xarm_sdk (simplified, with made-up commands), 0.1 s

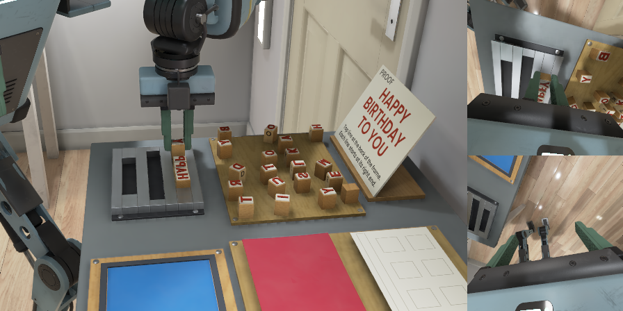R 387 -193 194, 0 0 -100, 0 -100 0, 110. L 423 143 41, 0 0 -100, 70 71 0, 20. Base. Camera 963 -469 493, -50 71 -51, 81 59 4
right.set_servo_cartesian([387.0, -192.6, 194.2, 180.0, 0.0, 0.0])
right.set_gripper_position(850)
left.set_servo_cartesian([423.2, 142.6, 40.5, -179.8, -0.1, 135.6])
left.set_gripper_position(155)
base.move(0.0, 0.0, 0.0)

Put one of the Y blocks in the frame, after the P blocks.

right.set_servo_cartesian([387.0, -192.5, 194.2, 180.0, 0.0, 0.0])
left.set_servo_cartesian([426.4, 140.9, 38.5, -179.8, -0.1, 135.7])
left.set_gripper_position(1)
base.move(-0.1, -0.1, 0.0)
